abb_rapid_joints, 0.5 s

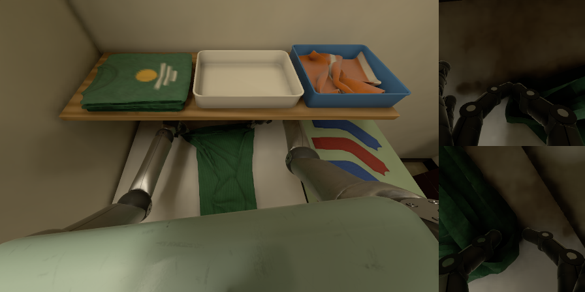R joints 37 9 19 43 -49 -59 58, 706 -265 777, 34 36 -87, 83 -55 9, 24, tips 0 -22 145, 23 91 138, 0 20 146, -23 102 129. L joints 22 3 -16 71 -4 -64 97, 691 154 779, 48 -1 -88, -21 -97 -11, 0, tips 0 7 144, 23 -78 145, 0 -4 148, -23 -78 146. Torso joints 801. Base. Head -6 59. Camera 121 -8 1512, 51 -6 -86, -11 -99 0
T_ROB_R: MoveAbsJ [37.1,8.9,18.7,42.8,-48.9,-59.2,58.1], vmax, fine, tool0;
T_ROB_R: g_MoveTo 24.1;
T_ROB_R: Set_thumb [0.0,-21.8,144.9];
T_ROB_R: Set_index [23.0,91.1,137.6];
T_ROB_R: Set_middle [0.0,20.0,146.4];
T_ROB_R: Set_ring [-23.0,102.5,129.3];
T_ROB_L: MoveAbsJ [22.4,3.3,-16.4,71.0,-4.3,-63.9,96.9], vmax, fine, tool0;
T_ROB_L: g_MoveTo 0.0;
T_ROB_L: Set_thumb [0.0,7.3,143.9];
T_ROB_L: Set_index [23.0,-77.8,145.3];
T_ROB_L: Set_middle [0.0,-3.8,148.3];
T_ROB_L: Set_ring [-23.0,-77.5,145.5];
Set_torso [800.8];
Set_base [0.0,0.0,0.0];
Set_head [-6.3,58.8];

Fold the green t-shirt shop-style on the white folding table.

T_ROB_R: MoveAbsJ [35.8,7.7,20.1,47.3,-48.8,-61.6,62.5], vmax, fine, tool0;
T_ROB_R: g_MoveTo 35.2;
T_ROB_R: Set_thumb [0.0,-27.5,144.9];
T_ROB_R: Set_index [23.0,115.5,115.2];
T_ROB_R: Set_middle [0.0,26.1,146.4];
T_ROB_R: Set_ring [-23.0,102.9,128.8];
T_ROB_L: g_MoveTo 0.5;
T_ROB_L: Set_thumb [0.0,-6.3,137.4];
T_ROB_L: Set_index [23.0,-77.4,144.7];
T_ROB_L: Set_middle [0.0,23.5,131.8];
T_ROB_L: Set_ring [-23.0,-76.7,145.5];
